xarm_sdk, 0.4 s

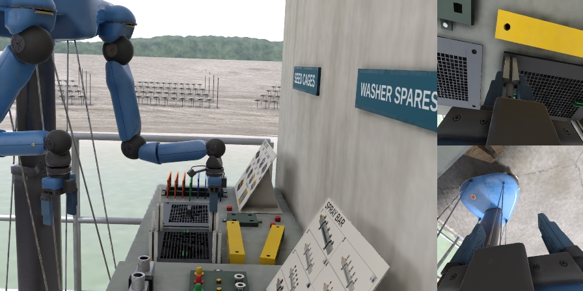R 165 -215 995, 0 0 -100, 0 -100 0, 94. L 459 274 930, 0 0 -100, 41 -91 0, 25. Base. Camera 1091 -1287 1459, -36 92 -17, 93 37 4
right.set_servo_cartesian([164.9, -215.5, 994.9, 180.0, 0.0, 0.0])
right.set_gripper_position(850)
left.set_servo_cartesian([459.2, 274.4, 930.4, 180.0, 0.0, 24.4])
left.set_gripper_position(229)
base.move(0.0, 0.0, 0.0)

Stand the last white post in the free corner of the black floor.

left.set_servo_cartesian([459.2, 274.5, 930.1, 180.0, 0.0, 24.4])
left.set_gripper_position(401)
